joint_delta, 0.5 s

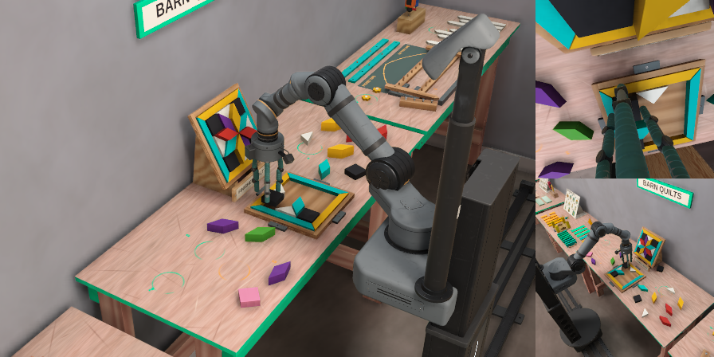R joints 39 -34 42 90 -14 55 -51, 595 -136 62, 0 0 -100, 51 -86 0, 62. Torso joints 763. Base. Camera -412 1478 1377, 44 -71 -55, -85 -53 0

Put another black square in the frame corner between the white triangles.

R501498516503507476508494 B500500500
